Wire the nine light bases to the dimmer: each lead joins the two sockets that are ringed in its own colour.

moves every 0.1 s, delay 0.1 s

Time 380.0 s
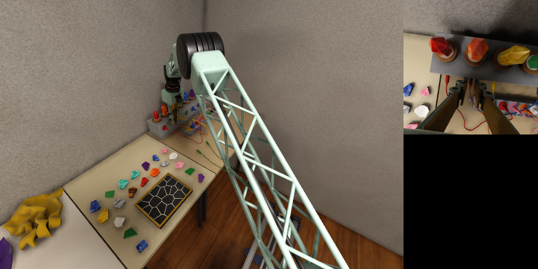C540 R448663489491599506559500581022e495533383 E498540

R507480496497508506500
R508489494495512509500
R511498493492518513500
R512499491489523517500
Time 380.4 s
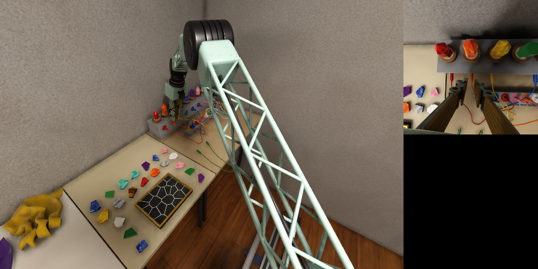C540 R450656487484599505568507573022e501526381 E498540

R514499490488526518500
R513500490487526519500
R513500489486526519500
R514501490485527518500
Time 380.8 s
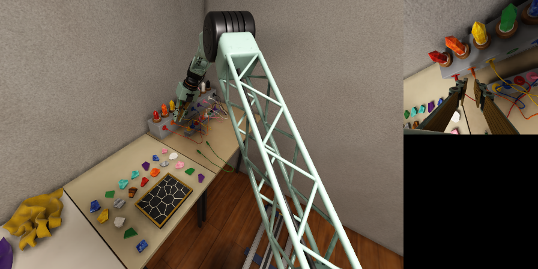C540 R456656482458591500585539536022e514522382 E498540

R513501489484527517500
R512501489484526517500
R512503489483527516500
R512502488483527516500
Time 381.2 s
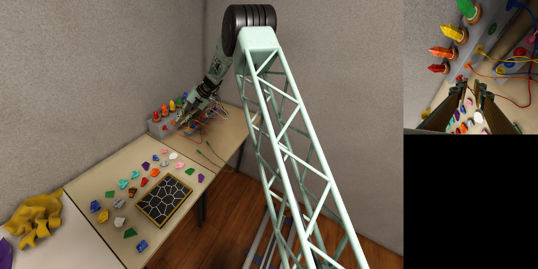C540 R461656477437578502577563489022e527518383 E498540

R511502488482526515500
R511501488482526514500
R511501488482527514500
R511501487482527513500
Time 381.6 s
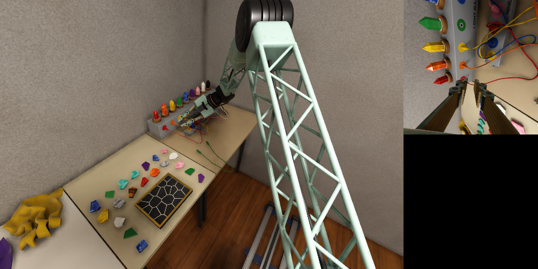C540 R466657472425564513548568444022e536515382 E498540

R510502486482527512500
R509501486482526512500
R509500486482527512500
R510501486481527511500
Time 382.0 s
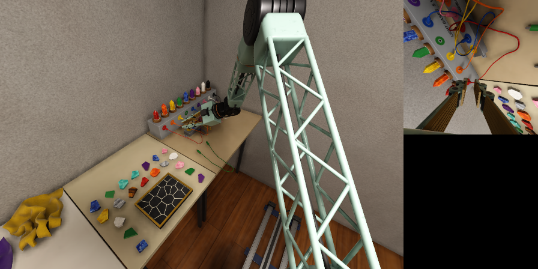C540 R471657466422555530505553416022e541511380 E498540

R509500485482527511500
R509500485483528510500
R508500485483528509500
R508500485484528509500
